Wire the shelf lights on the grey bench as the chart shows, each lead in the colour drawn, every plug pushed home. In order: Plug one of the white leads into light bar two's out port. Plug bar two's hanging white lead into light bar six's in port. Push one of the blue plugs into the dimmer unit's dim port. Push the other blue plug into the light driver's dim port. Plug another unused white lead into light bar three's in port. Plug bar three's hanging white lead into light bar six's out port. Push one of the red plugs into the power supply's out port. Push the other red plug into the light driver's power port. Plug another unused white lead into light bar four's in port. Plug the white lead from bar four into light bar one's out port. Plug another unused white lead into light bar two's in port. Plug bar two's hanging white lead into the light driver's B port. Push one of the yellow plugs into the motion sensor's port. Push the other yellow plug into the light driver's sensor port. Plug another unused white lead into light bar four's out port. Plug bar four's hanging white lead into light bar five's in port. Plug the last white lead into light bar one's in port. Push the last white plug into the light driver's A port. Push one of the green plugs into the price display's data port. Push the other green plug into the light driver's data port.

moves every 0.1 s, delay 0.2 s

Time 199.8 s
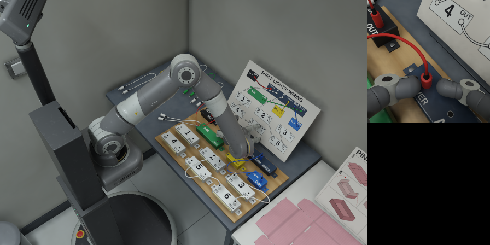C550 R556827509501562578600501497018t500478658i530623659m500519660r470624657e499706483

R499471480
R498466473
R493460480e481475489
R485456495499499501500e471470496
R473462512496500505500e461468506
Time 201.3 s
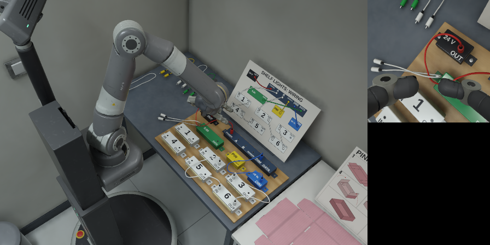C550 R516797526486585550591531473022t500476658i530625657m500521660r470625657e448674488

R461499530486507510500
R461500530486507509500
R460500529485507509500e479506520
R460500529485507508500e479509523
R461500530485507508500
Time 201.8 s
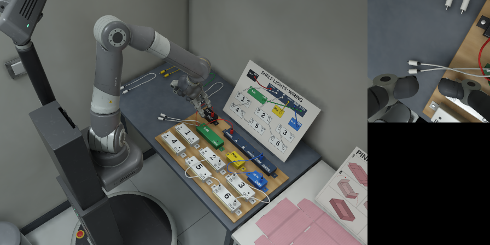C550 R494797542475593529580536452022t500476658i530625657m500521660r470625657e436674495

R461500529485507508500
R461501529485507507500
R460501529485507506500
R460500529485507506500
R461500529484507506500e485522529
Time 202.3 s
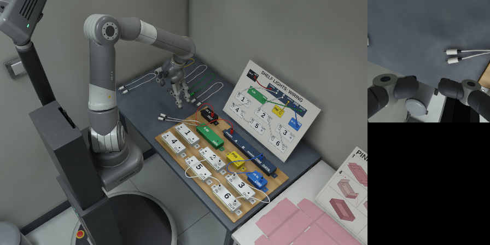C550 R472797558465594505567529431022t500476658i530625657m500521660r470625657e425681508

R462501529484507506500e486525530
R460502529484507505500
R461501529484507505500
R461501529484507504500
R461503529484506504500
